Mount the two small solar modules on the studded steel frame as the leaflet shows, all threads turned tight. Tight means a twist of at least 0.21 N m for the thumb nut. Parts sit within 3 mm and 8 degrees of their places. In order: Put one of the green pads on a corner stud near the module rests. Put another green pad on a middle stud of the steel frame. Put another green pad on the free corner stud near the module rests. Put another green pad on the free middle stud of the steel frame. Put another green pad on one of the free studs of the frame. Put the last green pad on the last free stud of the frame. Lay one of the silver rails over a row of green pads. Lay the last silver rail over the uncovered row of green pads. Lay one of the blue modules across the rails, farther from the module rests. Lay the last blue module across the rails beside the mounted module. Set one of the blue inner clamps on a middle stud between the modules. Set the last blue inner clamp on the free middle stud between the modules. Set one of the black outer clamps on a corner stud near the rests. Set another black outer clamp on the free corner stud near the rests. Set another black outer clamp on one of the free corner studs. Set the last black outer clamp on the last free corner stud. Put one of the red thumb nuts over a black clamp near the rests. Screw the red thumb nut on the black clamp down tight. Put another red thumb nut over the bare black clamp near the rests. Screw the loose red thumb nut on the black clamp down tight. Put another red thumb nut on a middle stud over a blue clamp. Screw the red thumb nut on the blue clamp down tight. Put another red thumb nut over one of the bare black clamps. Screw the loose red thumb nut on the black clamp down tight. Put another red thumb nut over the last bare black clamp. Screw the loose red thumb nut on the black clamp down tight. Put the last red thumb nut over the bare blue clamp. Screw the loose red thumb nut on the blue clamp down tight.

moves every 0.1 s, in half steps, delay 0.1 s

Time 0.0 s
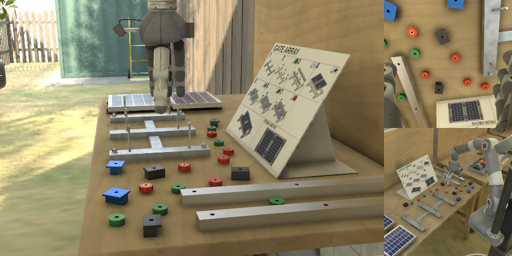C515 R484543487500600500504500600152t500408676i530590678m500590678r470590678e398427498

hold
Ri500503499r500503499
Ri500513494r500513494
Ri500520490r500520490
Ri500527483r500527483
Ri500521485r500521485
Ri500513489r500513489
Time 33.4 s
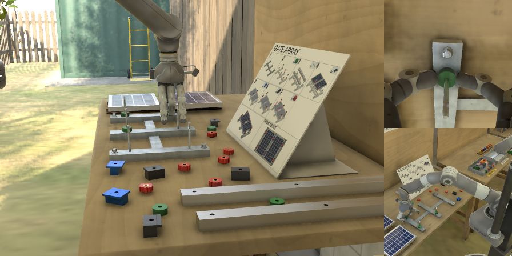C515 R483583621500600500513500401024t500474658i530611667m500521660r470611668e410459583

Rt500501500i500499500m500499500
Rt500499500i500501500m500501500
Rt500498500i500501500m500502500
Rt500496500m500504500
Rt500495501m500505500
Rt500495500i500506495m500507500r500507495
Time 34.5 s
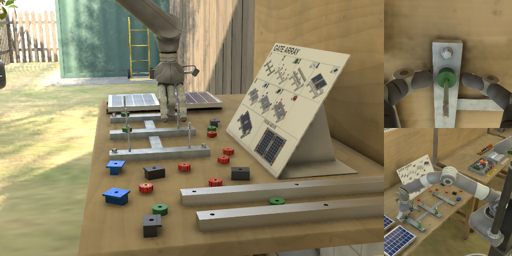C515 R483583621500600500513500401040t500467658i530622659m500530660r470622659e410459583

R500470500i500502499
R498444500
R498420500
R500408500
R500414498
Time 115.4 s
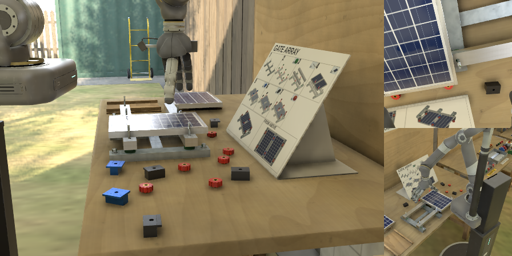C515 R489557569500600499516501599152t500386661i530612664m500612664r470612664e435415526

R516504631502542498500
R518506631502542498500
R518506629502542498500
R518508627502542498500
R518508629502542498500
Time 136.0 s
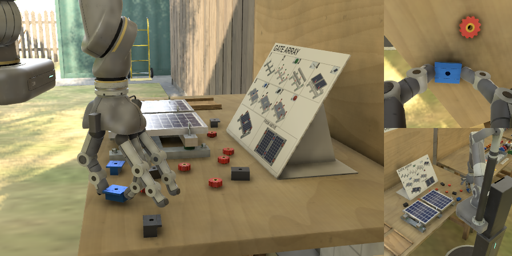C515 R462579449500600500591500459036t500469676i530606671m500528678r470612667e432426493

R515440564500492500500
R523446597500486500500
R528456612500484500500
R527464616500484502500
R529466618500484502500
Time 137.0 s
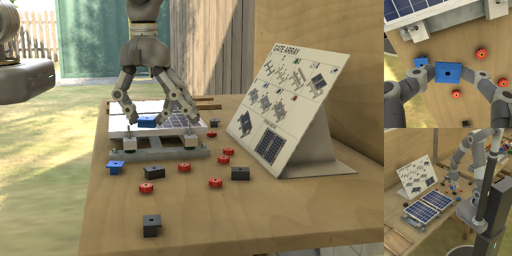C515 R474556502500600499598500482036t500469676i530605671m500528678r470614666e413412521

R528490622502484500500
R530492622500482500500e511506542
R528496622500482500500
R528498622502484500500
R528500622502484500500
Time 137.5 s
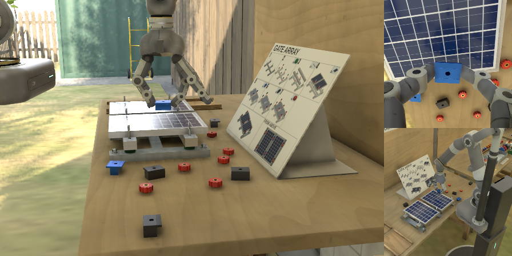C515 R482554536500600499600500498036t500469676i530605671m500528678r470614666e414413531

R529502618502484500500
R527504614502484498500
R522502593502488498500
R515502560502492500500
R509500531502494500500
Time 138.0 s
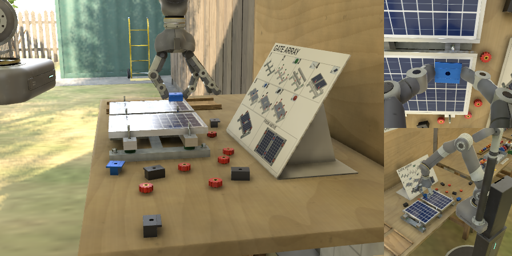C515 R490554567500600499599500512036t500469676i530605671m500528678r470614666e422418542

hold
hold
hold
R500500500
R500506500
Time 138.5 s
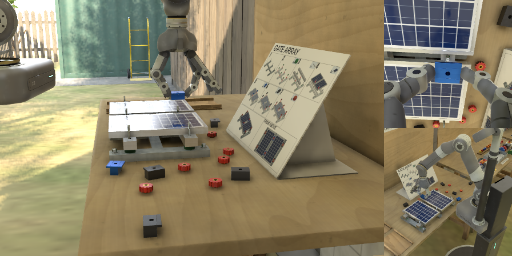C515 R491554571500600500599500515036t500469676i530605671m500528678r470614666e423419544

R500518498
R500524498
R500526498
R500524500500500498500
R500526500
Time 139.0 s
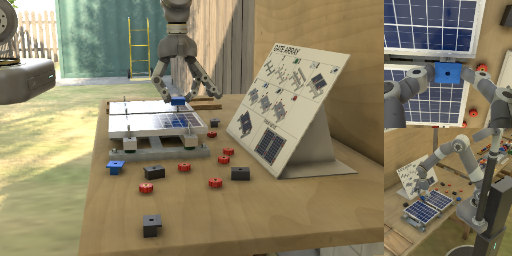C515 R491559571500600500599500515036t500469676i530605671m500528678r470614666e426421545

R500526500
R500524500
R498516498
hold
R500500500
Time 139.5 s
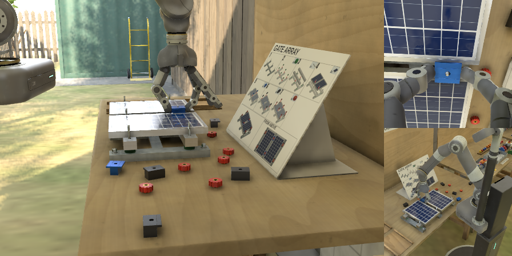C515 R491566571500600500599500515036t500469676i530605671m500528678r470614666e429423547

hold
R500500500
Rt500502500m500497500
Rt500499500m500499500
Rt500498500m500501500
Rt500497500m500503500
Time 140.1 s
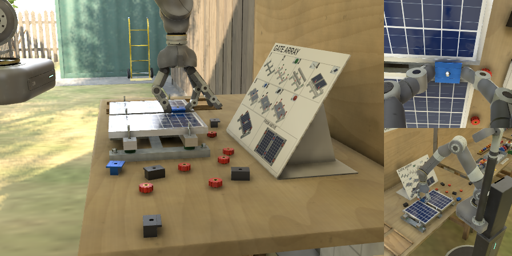C515 R491566571500600500599500515038t500468676i530605671m500529678r470614666e429423547

Rt500496500m500504500
Rt500495500i500505497m500506500r500503498
Ri500512492r500507494
Rt500497500i500513491r500506495
Ri500512491m500502500
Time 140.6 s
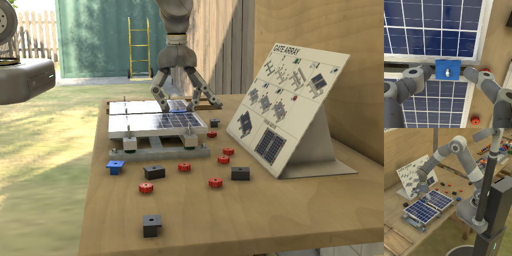C515 R491566571500600500599500515049t500463676i530613666m500535678r470616665e429423547

Ri500508494r500505496
R500490500i500506496r500505496
R500474500r500505496
R495458487500514500500t500502499m500497499r500505495
R485444468500538500500t500504499i500497503m500493499r500500499
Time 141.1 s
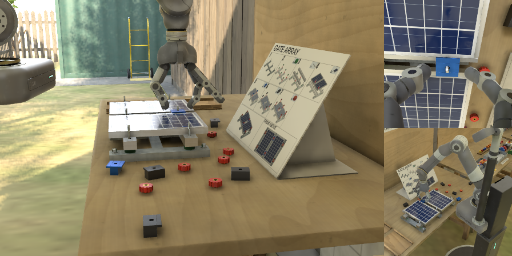C515 R490562571500600500599500514051t500462676i530624658m500536678r470621660e427422546

R476444449500564500500t500502500i500501499m500498500r500503497
R468456430500584502500t500504500i500498501m500495500r500502498
R465468422500596502500t500499501i500502498m500502501r500509492
R465472420500598500500r500508493
R463476419500598500500t500498500r500505496
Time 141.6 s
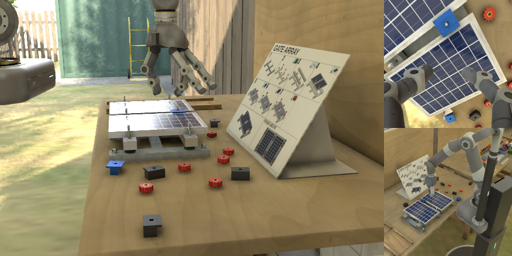C515 R483550554501600500583500444044t500465676i530623658m500532678r470621660e413414539

R463486419500600502500r500502498
R465500420500598502500
R465510420498598502500
R465516420498598502500
R465524420500598500500
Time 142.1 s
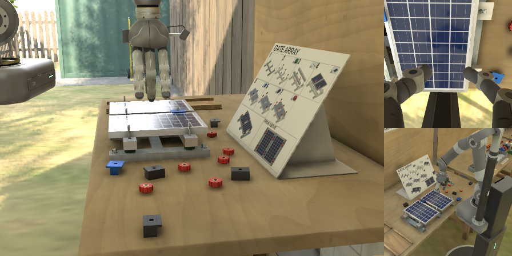C515 R473548531500600500501500400047t500463676i530624657m500534678r470625657e403409531

R465532420500598500500
R463536417498600502500
R465540420498600502500
R465544420498598500500
R465546422498594500500e547516509
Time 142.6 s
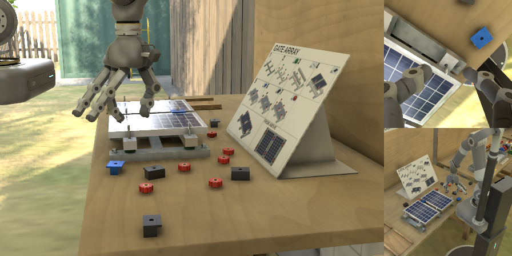C515 R463558509500600501418500442047t500463676i530624657m500534678r470625657e405410528

R466546424498590500500
R475540439498574500500
R483528458498550500500
R489516477498528500500
hold
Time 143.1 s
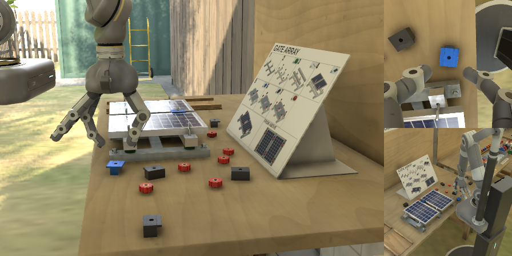C515 R456568492500600500400500507047t500463676i530624657m500534678r470625657e419414529

hold
hold
R500500500500500500500
R500506500
R500520500
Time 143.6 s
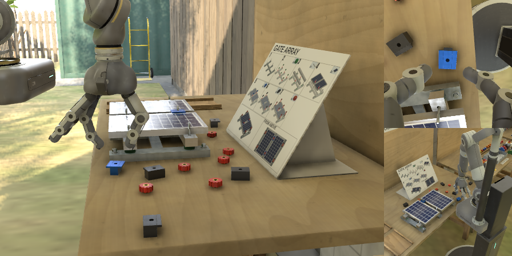C515 R455569492500600500400500509047t500463676i530624657m500534678r470625657e419415529

R500536500500498500500
R500548500
R500548498
R500534500
R500518500
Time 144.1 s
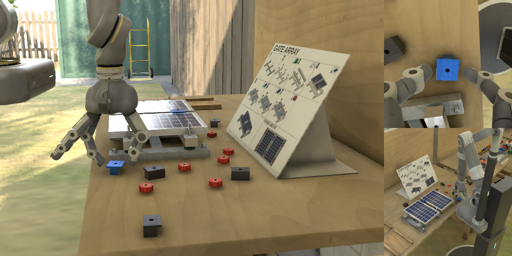C515 R455580492500600500400500508047t500463676i530624657m500534678r470625657e430420525

R498506500
hold
hold
Rt500508500m500491500
Rt500512500m500489500
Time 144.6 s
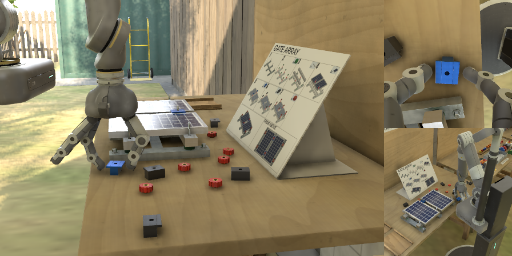C515 R455581492500600500400500508047t500463676i530624657m500534678r470625657e432421524

R500500500m500494499
Rt500505500m500495499
Rt500501499i500499501m500494498r500498501
Rt500501499i500494505m500491498r500494505
Ri500493506r500493506
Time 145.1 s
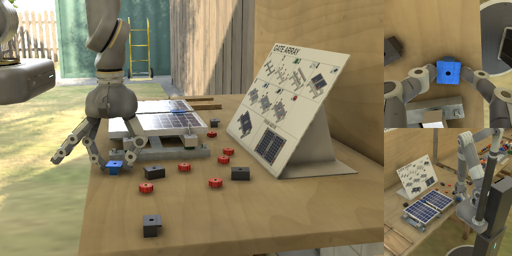C515 R455581492500600500400500508033t500471676i530624658m500527678r470623658e432421524

Rt500504499i500492506r500492506
Ri500492506r500492506
Ri500492506r500492506
Ri500492505r500493505
R500496500i500495503r500493504
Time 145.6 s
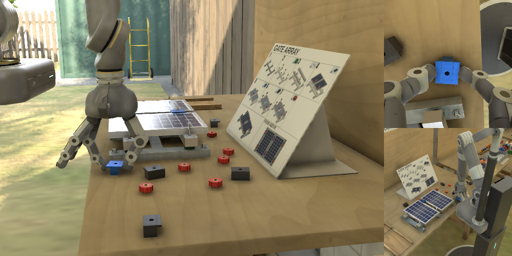C515 R455581492500600500400500508032t500470676i530611667m500525678r470612667e432421524

R500490500
R500476500i500498501
R502456502
R504440517500488500500
R512430540500472502500
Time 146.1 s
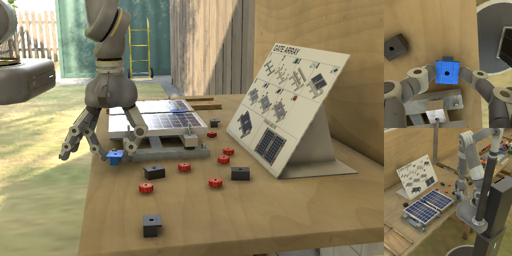C515 R456574492501600500400501507032t500470676i530606670m500525678r470606670e427418527

R520428559500458502500
R526426575500448500500
R526428588500440500500
R523434599500430502500
R516444608500424502500
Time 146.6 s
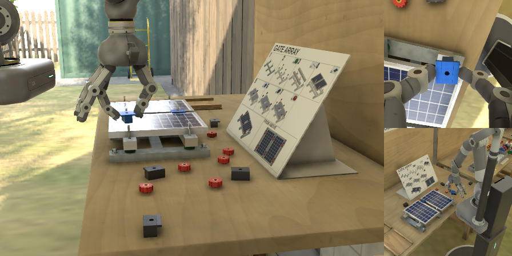C515 R461554512501600500408500461032t500470676i530606670m500525678r470606670e402409529

R505462619502418500500
R492482624502414500500
R482502623502414500500
R476516622502414500500
R469526613502420500500
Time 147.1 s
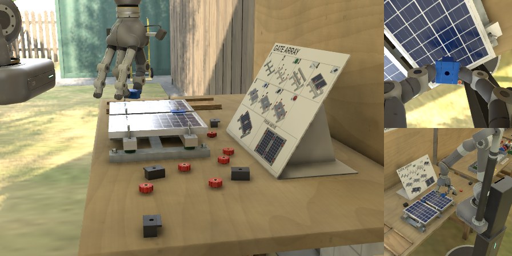C515 R460548545500600499464499407032t500470676i530606670m500525678r470606670e393407528

R468528601502430500500
R476524574502448500500
R485516545502468500500
R492508519502486500500
R498502504502496500500
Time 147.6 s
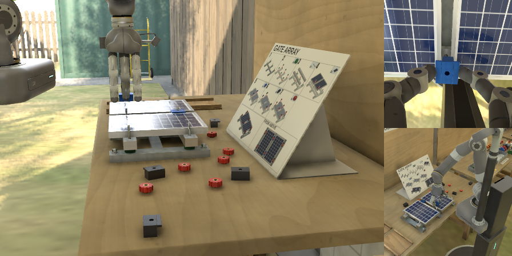C515 R454554565500600499514499401032t500470676i530606670m500525678r470606670e396409537

hold
hold
R500512500502502500500
R500524500
R500526498
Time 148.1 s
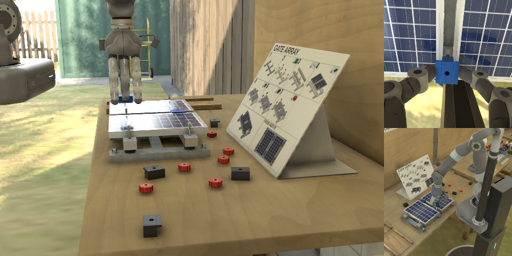C515 R453556565500600500514500401032t500470676i530606670m500525678r470606670e397409538

R500522500
R500524500
R500524500
R500524500
R500520500
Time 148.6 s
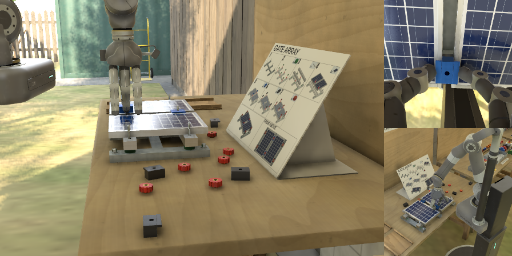C515 R453563565500600500514500401032t500470676i530606670m500525678r470606670e402411544

hold
R500502498
hold
hold
Rt500504499m500496499
Rt500501500m500499500
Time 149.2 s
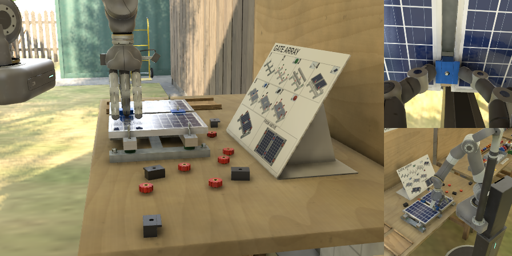C515 R453565565500600500514500401032t500470676i530606670m500525678r470606670e404412546

Rt500499500m500501500
Rt500498500m500502500
Rt500496500m500503500
Rt500495500m500504500
Rt500495500i500509494m500507500r500509494
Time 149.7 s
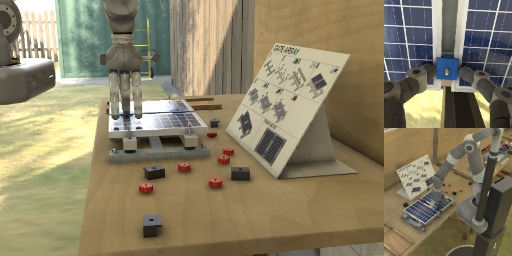C515 R453565565500600500514500401038t500467676i530606670m500528679r470606670e404412546

Ri500513491r500512492
Ri500513491r500512492
Ri500510493r500509493
R500498500i500506495r500507494
R500484500i500504497r500505496
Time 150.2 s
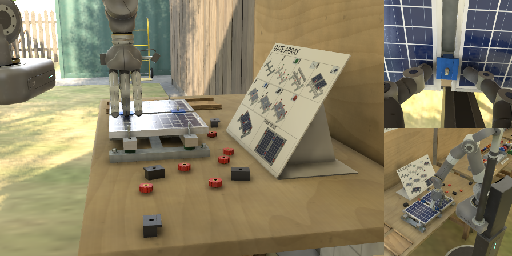C515 R453565565500600500514500401048t500463676i530622660m500534679r470620661e404412546

R502468496500502500500t500498500m500502500r500504497
R507456471500512500500
R517454442500526502500
R526468412500538502500
R532486391498546500500
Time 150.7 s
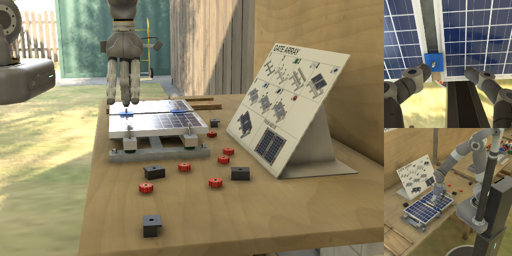C515 R456555556500600501500501400051t500461676i530625657m500536679r470625657e398409537

R535496383498550500500
R536498381498550500500
R533502383498550500500
R533508383498552500500
R536512381498552500500
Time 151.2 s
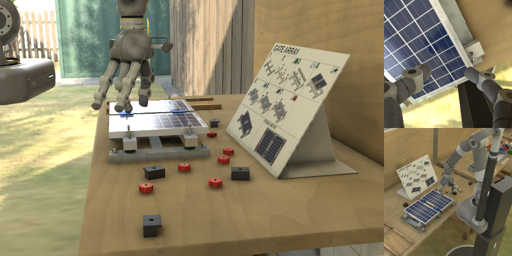C515 R465554524500600501454501411051t500461676i530625657m500536679r470625657e401409531

R535516383498550500500
R535520383498550500500
R533524385498548500500
R530536397498542500500
R526546414498536500500
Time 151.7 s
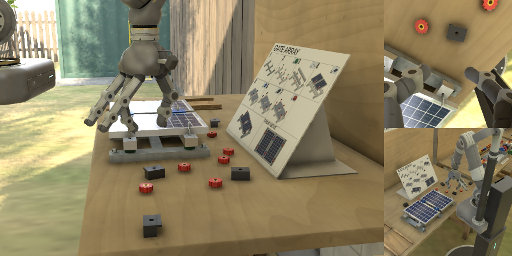C515 R475560492500600501418500443052t500461676i530625657m500536679r470625657e421416531

R516546447498524500500e563538491
R506536479e539524496
R500520498498502498500e516510500
hold
hold
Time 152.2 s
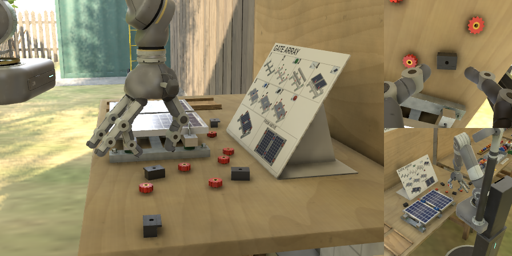C515 R478569482500600500410500456052t500461676i530625657m500536679r470625657e436424529

hold
R500512500
R500528500
R500542500
R500550500
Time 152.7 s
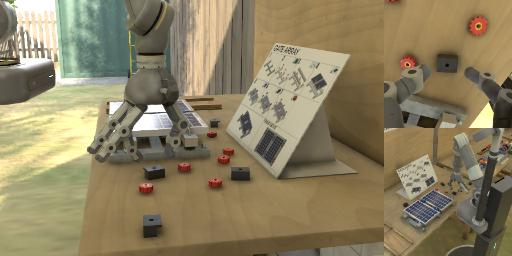C515 R478573482500600500410500456052t500461676i530625657m500536679r470625657e438425528

R500542500
R500526500
R498512502
hold
R500500500
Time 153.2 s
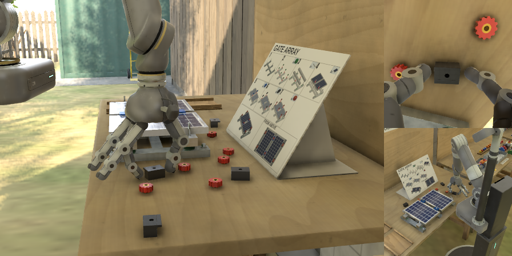C515 R478581482500600500410500456052t500461676i530625657m500536679r470625657e444430526

Rt500505500m500495500
Rt500512500m500488500
Rt500504499i500499501m500494499r500497502
Rt500503500i500500499m500497500r500500501
Rt500502499i500500499m500496499
Rt500505499i500497503m500494498r500497503
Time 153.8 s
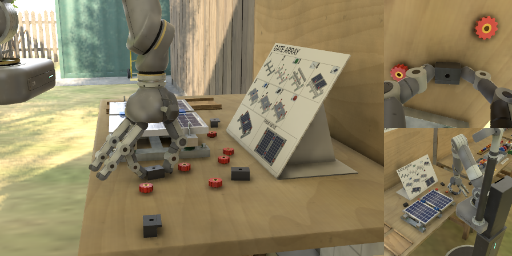C515 R478581482500600500410500456039t500467676i530624658m500529678r470623658e444430526

Ri500496504r500494505
Ri500493506m500495499r500492506
Ri500495504r500492506
Ri500499501r500494505
Ri500502498r500495504
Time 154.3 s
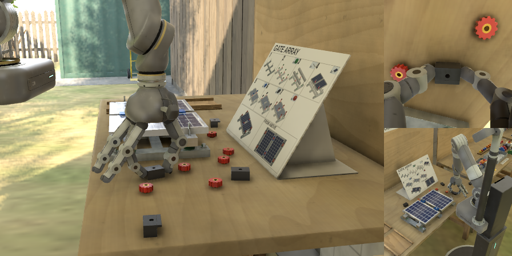C515 R478581482500600500410500456036t500469676i530615665m500528678r470616664e444430526

R500498500
R500492500
R500482500i500497502
R500462500i500495504
R500438504500496500500
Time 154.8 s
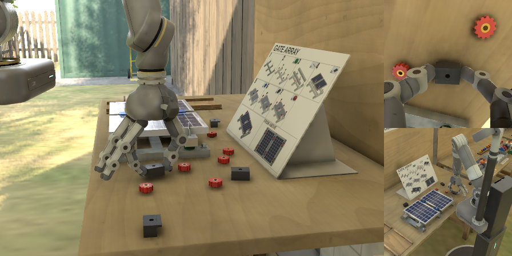C515 R478579482500600500410500456036t500469676i530616664m500528678r470611667e443429526

R493416525500484500500
R486404551500470500500i500500499r500499500
R480420584500450502500
R473444610500434502500i500500499
R472458620500428502500t500503499i500499501
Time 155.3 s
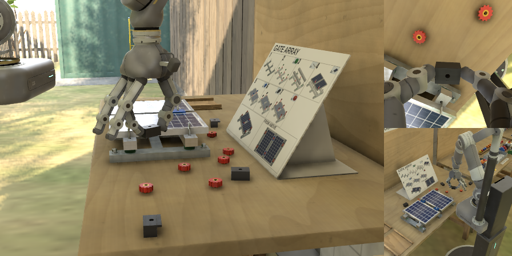C515 R475558493501600500423500436036t500469676i530611667m500528678r470610668e421416532

R472460624502426502500
R470464623502426502500
R472468626502426500500
R469476627502424500500
R469484627502424502500
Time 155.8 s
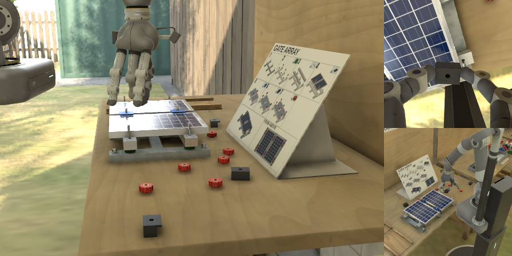C515 R467548527501600500484500401036t500469676i530611668m500528678r470610667e398408529

R469490627502424502500
R471496628502424502500
R469502627502424500500
R471508630502424500500
R471512628502424502500
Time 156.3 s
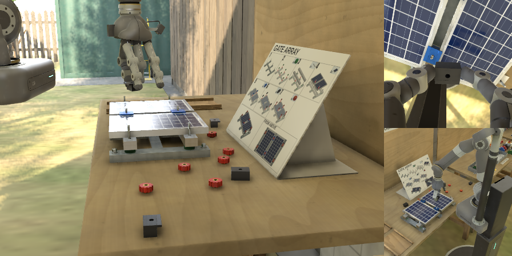C515 R459545562500600499555499416036t500469676i530610668m500528678r470610667e394408532

R471516628502424502500
R469520629504424500500
R469522627504426500500
R472524622502428500500
R475524612502434500500
